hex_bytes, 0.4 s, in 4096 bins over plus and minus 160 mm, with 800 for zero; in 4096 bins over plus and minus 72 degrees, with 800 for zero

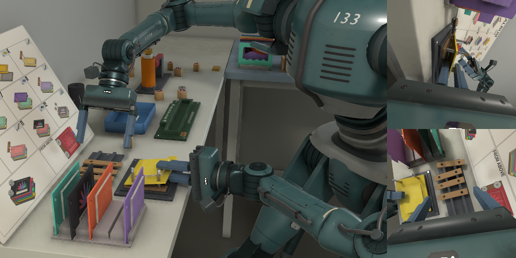R -195 450 916, -12 82 -55, -98 0 21, 101. L -56 485 848, -92 10 38, -9 -99 5, 13. Base. Camera 517, 1 42 91, 100 -2 0

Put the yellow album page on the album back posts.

7E77F98CC8148007E215D7647FE71C800800800CDF800800800
